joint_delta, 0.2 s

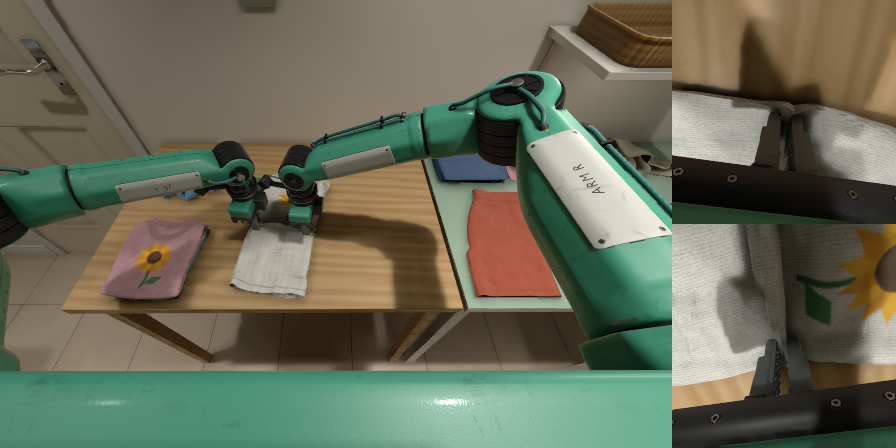R joints 92 3 -116 83 96 -64 -5, 555 77 16, -1 1 -100, 99 -11 -1, 8. L joints 77 44 -95 101 -103 78 143, 572 213 16, 1 0 -100, 99 -11 1, 8. Torso joints 579. Base. Head 0 53. Camera 129 1 601, 60 0 -80, 0 -100 0

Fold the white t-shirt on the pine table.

R499500500500500500499501 L498499499498499500499501 B500500500 E499500
